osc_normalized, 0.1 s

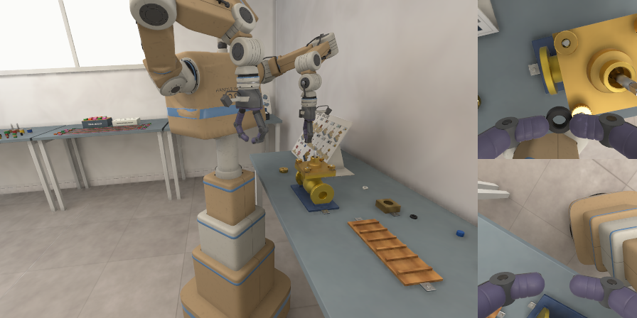R 326 -248 316, 0 0 -100, -97 23 0, 18, tips 0 -18 131, 0 17 131. L 321 145 221, 0 0 -100, 57 -82 -1, 15, tips 0 17 130, 0 -14 131. Base. Camera 724 -770 504, -61 72 -34, 77 63 -5

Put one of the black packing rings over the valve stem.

[0.000, 0.000, 0.000, 0.000, 0.000, 0.000, 0.71, 0.000, 0.000, 0.000, 0.000, 0.000, 0.000, 0.067, -0.061, 0.085, 0.000, 0.003, 0.100, 1.00, 0.000, 0.000, 0.000, 0.000, 0.000, 0.000, 0.000, 0.000, 0.000]
